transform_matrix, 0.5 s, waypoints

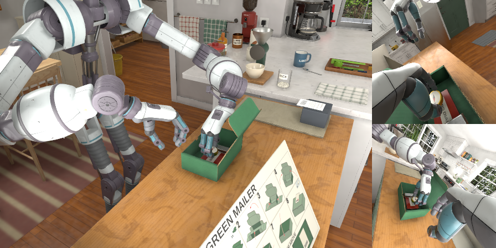R 597 -313 202, 15 12 -98, 69 70 19, 30, tips 21 33 153, 30 83 154, 6 84 154. L 659 -120 70, -1 -2 -100, 4 100 -2, 39, tips 22 -24 153, 30 -84 154, 5 -83 154. Base. Camera 1015 -936 725, -42 74 -52, 88 48 -2
right matrix: -0.712 0.686 0.150 0.597 0.701 0.702 0.123 -0.313 -0.021 0.193 -0.981 0.202; gripper: 0.030; thumb: 0.021 0.033 0.153; index: 0.030 0.083 0.154; middle: 0.006 0.084 0.154
left matrix: -0.999 0.039 -0.009 0.659 0.039 0.999 -0.015 -0.120 0.009 -0.016 -1.000 0.070; gripper: 0.039; thumb: 0.022 -0.024 0.153; index: 0.030 -0.084 0.154; middle: 0.005 -0.083 0.154
base: 0.000 0.000 0.000

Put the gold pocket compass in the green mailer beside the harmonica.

right matrix: -0.712 0.686 0.149 0.597 0.702 0.701 0.124 -0.313 -0.020 0.193 -0.981 0.203
left matrix: -0.999 0.040 -0.006 0.659 0.040 0.999 -0.016 -0.120 0.005 -0.016 -1.000 0.041; gripper: 0.024; thumb: 0.023 -0.049 0.148; index: 0.030 -0.070 0.151; middle: 0.006 -0.074 0.152
